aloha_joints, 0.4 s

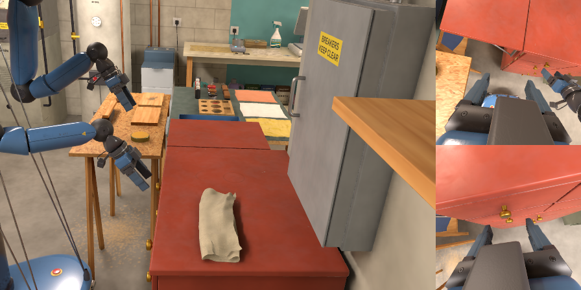R joints -25 -6 98 -19 -58 31, 505 -80 873, 61 -1 -79, -1 -100 0, 74. L joints -2 -15 141 6 -94 6, 421 181 1050, 53 -12 -84, 0 -99 14, 78. Torso joints 777. Base. Camera 642 -1262 1530, 8 91 -40, 100 -6 6
[-0.036, -0.255, 2.455, 0.104, -1.636, 0.110, 0.83, -0.445, -0.100, 1.703, -0.323, -1.018, 0.540, 0.78, 0.777, 0.000, 0.000, 0.000]

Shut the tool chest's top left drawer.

[-0.036, -0.255, 2.455, 0.104, -1.636, 0.110, 0.83, -0.463, -0.227, 1.932, -0.329, -1.103, 0.528, 0.83, 0.777, 0.000, 0.000, 0.000]
